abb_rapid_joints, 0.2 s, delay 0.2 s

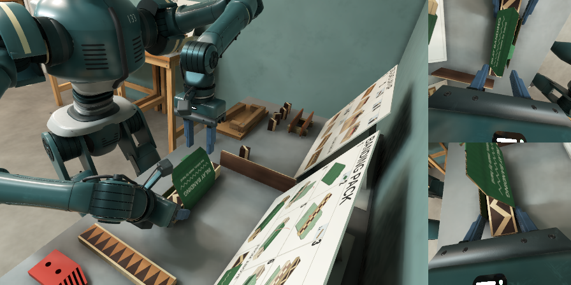R joints 56 44 -66 87 -71 69 -73, 469 -112 17, -13 71 -69, 98 19 1, 64. L joints 111 12 -111 94 -72 73 -4, 444 2 127, 5 0 -100, -98 -18 -5, 48. Torso joints 384. Base. Camera 824 -413 500, -53 65 -54, 75 66 6
T_ROB_R: MoveAbsJ [55.8,43.8,-66.2,86.6,-70.7,68.6,-72.5], vmax, fine, tool0;
T_ROB_R: g_MoveTo 63.8;
T_ROB_L: MoveAbsJ [111.4,12.0,-111.3,93.5,-72.2,72.7,-4.5], vmax, fine, tool0;
T_ROB_L: g_MoveTo 47.6;
Set_torso [384.3];
Set_base [0.0,0.0,0.0];

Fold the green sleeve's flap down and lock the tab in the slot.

T_ROB_R: MoveAbsJ [55.7,43.8,-66.2,86.7,-70.7,68.5,-72.5], vmax, fine, tool0;
T_ROB_R: g_MoveTo 63.0;
T_ROB_L: MoveAbsJ [110.7,12.2,-109.9,90.5,-68.9,75.3,-7.9], vmax, fine, tool0;
Set_base [0.0,-0.1,0.0];
